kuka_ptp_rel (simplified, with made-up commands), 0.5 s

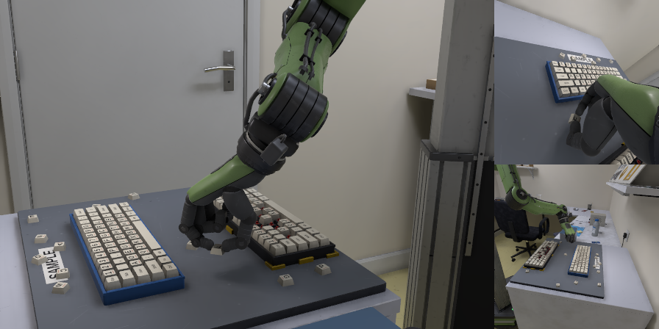R joints -13 33 90 -85 106, 305 -469 52, 1 5 -100, -18 -98 -5, 4, tips 18 32 107, 19 59 108, 6 44 69, -10 41 61. Torso joints 930. Base. Camera 954 -338 364, -95 -14 -28, -14 99 1

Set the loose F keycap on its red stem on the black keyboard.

PTP_REL {A1 -2.13, A2 -3.98, A3 3.83, A4 -13.70, A5 17.69}
GRIP(0.4)
